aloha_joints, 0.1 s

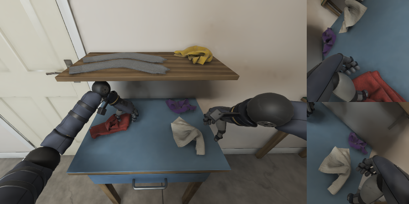R joints 89 70 -76 139 -114 82 -116, 430 -225 942, 0 0 -100, 100 9 0, 61, tips 15 9 125, 21 85 126, 4 85 125, -12 85 122, -28 87 109. L joints 53 27 -36 86 68 -92 -49, 584 144 837, 13 16 -98, -10 98 15, 54, tips 15 -12 124, 21 -81 125, 4 -82 125, -12 -82 122, -28 -84 109. Torso joints 584. Base. Head 0 38. Camera 137 0 1308, 79 0 -62, 0 -100 0
[0.928, 0.464, -0.632, 1.501, 1.186, -1.611, -0.863, 0.56, 0.015, -0.012, 0.124, 0.021, -0.081, 0.125, 0.004, -0.082, 0.125, -0.012, -0.082, 0.122, -0.028, -0.084, 0.109, 1.556, 1.221, -1.333, 2.419, -1.982, 1.435, -2.025, 0.63, 0.015, 0.009, 0.125, 0.021, 0.085, 0.126, 0.004, 0.085, 0.125, -0.012, 0.085, 0.122, -0.028, 0.087, 0.109, 0.584, 0.000, 0.000, 0.000, -0.002, 0.664]

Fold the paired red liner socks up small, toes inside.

[0.939, 0.453, -0.641, 1.476, 1.172, -1.607, -0.868, 0.57, 0.015, -0.012, 0.124, 0.021, -0.082, 0.125, 0.004, -0.081, 0.125, -0.012, -0.083, 0.122, -0.028, -0.085, 0.109, 1.556, 1.220, -1.333, 2.419, -1.981, 1.436, -2.024, 0.63, 0.015, 0.009, 0.124, 0.021, 0.084, 0.126, 0.004, 0.085, 0.125, -0.012, 0.085, 0.122, -0.028, 0.087, 0.109, 0.584, 0.000, 0.000, -0.001, 0.000, 0.663]
